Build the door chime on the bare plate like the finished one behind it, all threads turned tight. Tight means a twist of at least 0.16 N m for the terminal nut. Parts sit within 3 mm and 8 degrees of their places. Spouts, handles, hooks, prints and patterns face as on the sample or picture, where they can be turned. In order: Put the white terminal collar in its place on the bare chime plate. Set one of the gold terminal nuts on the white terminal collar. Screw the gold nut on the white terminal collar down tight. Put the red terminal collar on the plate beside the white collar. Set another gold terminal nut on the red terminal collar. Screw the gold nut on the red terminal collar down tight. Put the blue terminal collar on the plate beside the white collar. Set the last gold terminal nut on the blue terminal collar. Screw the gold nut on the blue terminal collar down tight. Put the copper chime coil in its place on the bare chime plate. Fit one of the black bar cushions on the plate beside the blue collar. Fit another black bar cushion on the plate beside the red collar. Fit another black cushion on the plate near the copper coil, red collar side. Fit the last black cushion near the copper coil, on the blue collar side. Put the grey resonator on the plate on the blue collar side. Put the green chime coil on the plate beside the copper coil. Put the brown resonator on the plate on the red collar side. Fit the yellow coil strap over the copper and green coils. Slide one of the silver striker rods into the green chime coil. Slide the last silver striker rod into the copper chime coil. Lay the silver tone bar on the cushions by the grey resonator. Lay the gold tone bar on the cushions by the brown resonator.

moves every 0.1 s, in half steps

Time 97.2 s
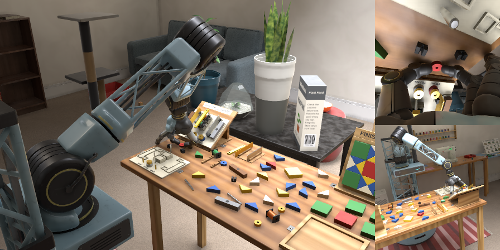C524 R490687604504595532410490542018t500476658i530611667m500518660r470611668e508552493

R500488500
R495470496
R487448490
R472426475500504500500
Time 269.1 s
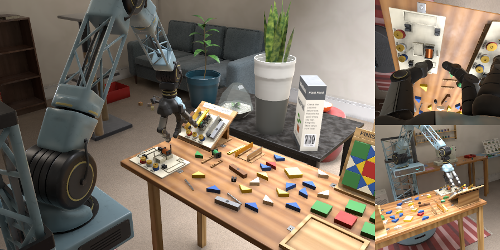C524 R483663578500600501563499578022t500476676i530625657m500521678r470623658e457517496

R598504421501482498500
R598504421501482498500
R596508422500482500500
R596512422500482500500
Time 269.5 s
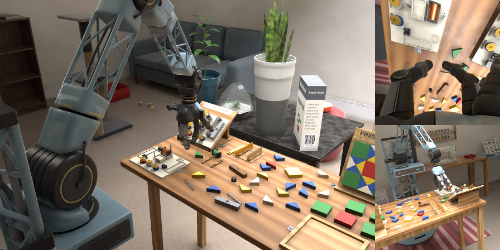C524 R502663562501600502552498586022t500476676i530625657m500521678r470623658e467514487

R596518422501484498500
R596522422501484498500
R596524422501484498500
R596526422500482500500
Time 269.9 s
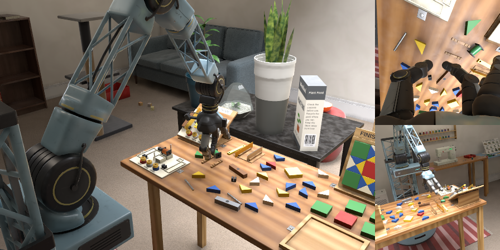C524 R519666548501600503543497590022t500476676i530625657m500521678r470623658e478515479

R592524425500482500500
R586526429501482498500
R567532447501488498500
R541538468
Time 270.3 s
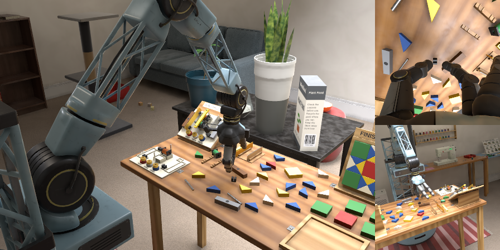C524 R539672532501600503530497595022t500476676i530625657m500521678r470623658e489518471

R516532488
R504518495
hold
hold
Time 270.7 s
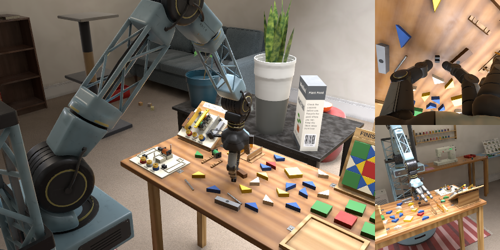C524 R541675531501600503530497595022t500476676i530625657m500521678r470623658e492520472

hold
R500518500500498500500
R500534500
R500542500
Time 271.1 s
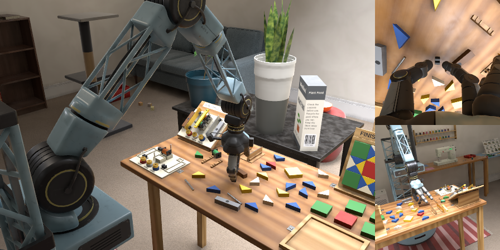C524 R541679531501600503529497596022t500476676i530625657m500521678r470623658e493522473

R499534502
R500520500
hold
hold
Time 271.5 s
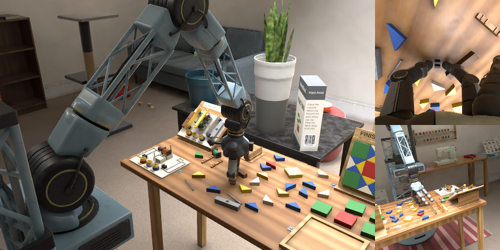C524 R541683531501600503529497596022t500476676i530625657m500521678r470623658e495524475

R498502499
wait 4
R500504500t500501500m500499500
Rt500504500m500496500
hold
Rt500504500m500496500
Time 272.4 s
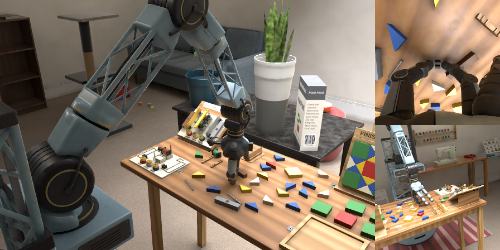C524 R541683531501600503529497596017t500479676i530625657m500519678r470623658e495524475

Rt500504500m500496500
Rt500504500m500496500
Rt500504500m500496500
Rt500501499i500499501m500498499r500501499
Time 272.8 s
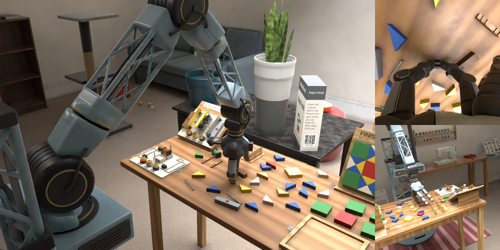C524 R541683531501600503529497596011t500482676i530625657m500516678r470623658e495524475

Rt500503499i500494505m500495498r500498502
Ri500493506r500495504
R500504500t500504499i500492506m500494498r500494505
Ri500492506r500495504
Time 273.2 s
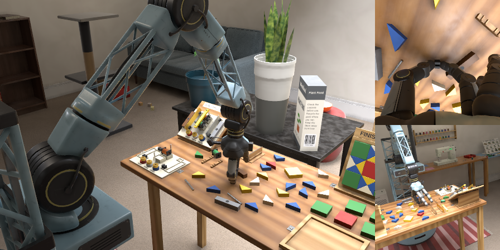C524 R541683531501600503529497596010t500482676i530617663m500515678r470616665e495524475

Ri500492506r500498502
Ri500492505
Ri500493504
R500500500
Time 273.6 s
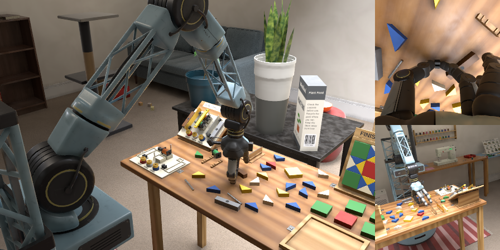C524 R541683531501600503529497596010t500482676i530607669m500515678r470614666e495524475

R500496500i500497502r500499500
R500492500
R493484506r500497502
R484476512r500494504
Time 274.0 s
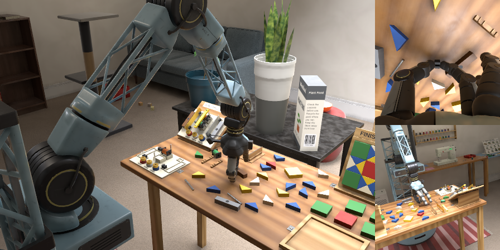C524 R540680531501600503529497596010t500482676i530605671m500515678r470612667e494523474

R461474529500506500500
R435480548500518500500
R413490562500526500500
R406492570500528500500
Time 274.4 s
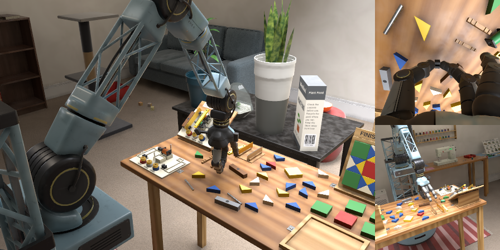C524 R526676541501600503541496591010t500482676i530605671m500515678r470607670e485519479

R401494570500526500500
R401496572500526500500
R398498573500526500500
R401498572500526500500
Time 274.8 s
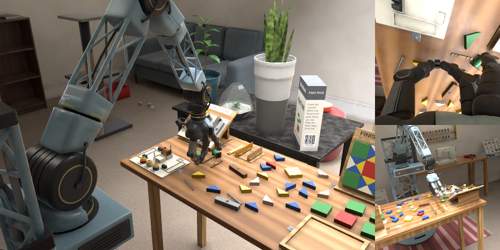C524 R509675553502600503556496583010t500482676i530605671m500515678r470607670e471518489

R404500569499526502500
R411502563499526502500
R429510552500520500500
R452518534
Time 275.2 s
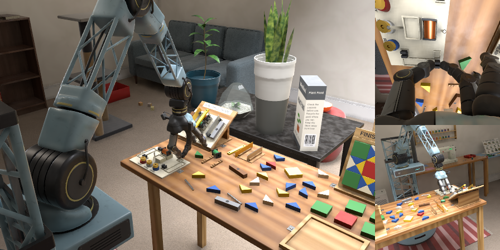C524 R490676567503600502570497572010t500482676i530605671m500515678r470607670e459519498

R475520517502504501500
hold
R499504502
hold
hold
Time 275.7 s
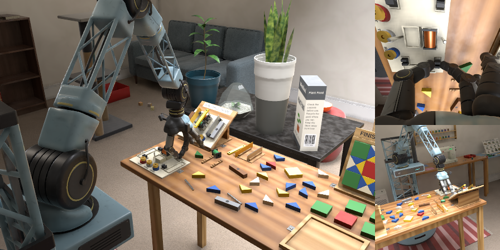C524 R488678568502600503570497571010t500482676i530605671m500515678r470607670e458521500

R502506501499500502500
R502510501497500501500
R502512501
R500510500
